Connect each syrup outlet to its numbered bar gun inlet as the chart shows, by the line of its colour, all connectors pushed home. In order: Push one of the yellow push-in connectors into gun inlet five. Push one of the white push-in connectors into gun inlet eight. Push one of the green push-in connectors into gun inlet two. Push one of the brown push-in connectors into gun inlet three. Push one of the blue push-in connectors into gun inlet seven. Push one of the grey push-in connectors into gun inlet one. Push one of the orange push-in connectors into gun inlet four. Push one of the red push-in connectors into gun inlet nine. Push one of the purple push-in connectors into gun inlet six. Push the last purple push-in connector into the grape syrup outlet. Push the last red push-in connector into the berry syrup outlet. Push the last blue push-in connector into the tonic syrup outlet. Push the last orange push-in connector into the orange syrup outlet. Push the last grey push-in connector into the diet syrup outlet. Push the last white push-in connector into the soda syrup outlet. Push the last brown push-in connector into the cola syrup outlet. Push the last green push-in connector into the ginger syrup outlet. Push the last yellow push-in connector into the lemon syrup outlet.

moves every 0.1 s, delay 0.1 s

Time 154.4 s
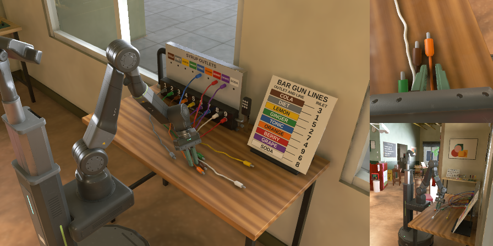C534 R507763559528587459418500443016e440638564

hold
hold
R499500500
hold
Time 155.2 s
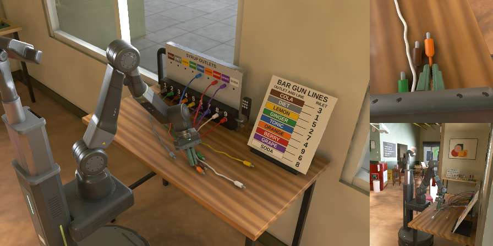C534 R507762558528587459418500443005e440638564

R489493493
R485497490
R488503492
R494507496500500500522
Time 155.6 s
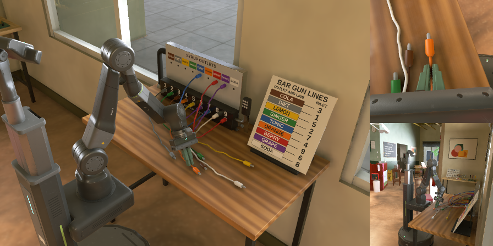C534 R502761555528587459418500443005e436636561

R497505499
hold
R499500500
hold
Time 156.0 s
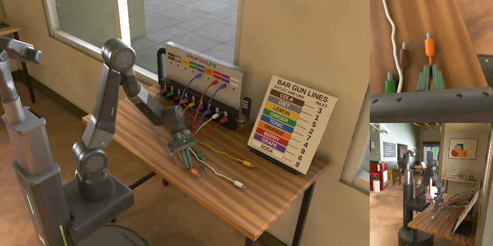C534 R501763555528587459418500443020e437636562

hold
R500498500
R500491500
R501482498
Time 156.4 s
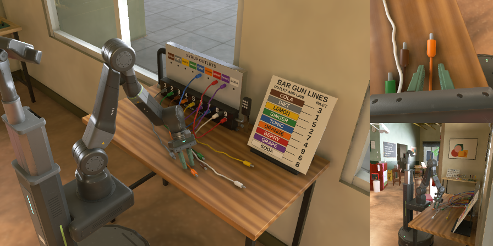C534 R501761555528587459418500443027e436636561

R506472489
R511466481
R512472480
R509482485
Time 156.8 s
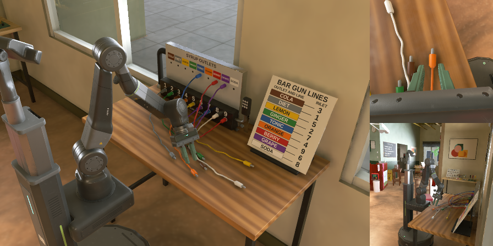C534 R505749549528587459418500443027e429632554

R505491492
hold
hold
hold
hold
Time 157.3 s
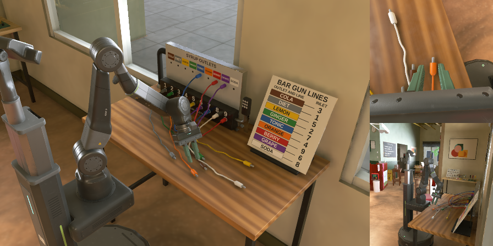C534 R507747547528587459418500443027e428632553

R499506500500502500517
R499512499500504500500
R500520498500506500500
R499525498500507499500
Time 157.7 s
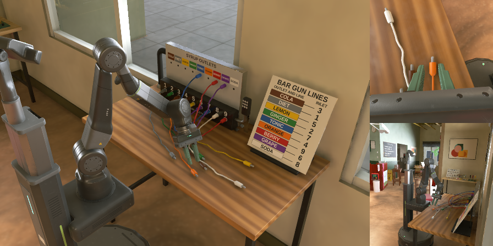C534 R507752546526587458415500447028e433634555

R499523498
R499518499500501500500
R499513499
R499510500
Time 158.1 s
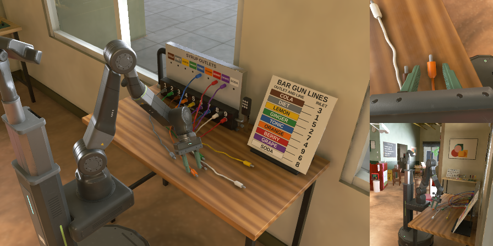C534 R507761546525587456413500451044e440637558

R499506500
hold
hold
R499499500500500500460
R499499500500500500460
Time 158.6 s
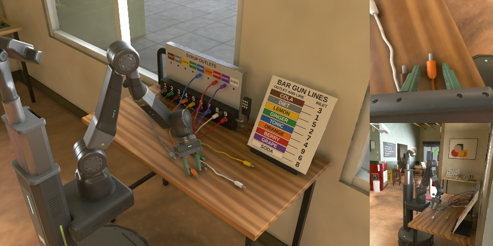C534 R507762546525587456413500450044e441637559

R499499500500500500460
hold
hold
R500500500500500500471
hold
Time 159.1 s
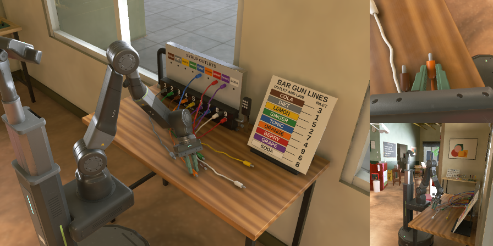C534 R507762546524587456413500451016e441637559

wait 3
R499492500
R499482500
R500467504500496499500
R500456509500491500500
